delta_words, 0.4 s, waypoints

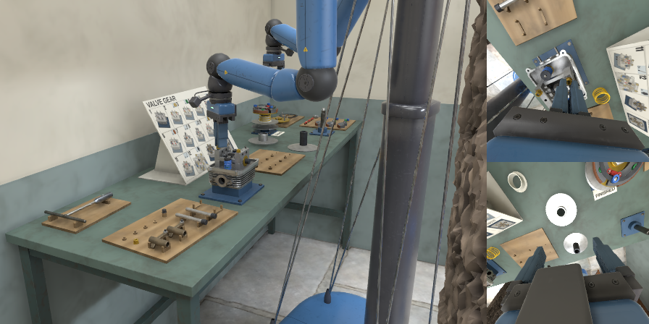R 127 219 1827, 0 100 0, 60 0 80, 94. L -68 323 1236, 0 100 0, -47 0 88, 9. Base. Camera 484, 0 30 95, 100 0 0

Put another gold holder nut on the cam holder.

R right 0 L right 1 down 1 near 9 cw 49 close 9 B500500500
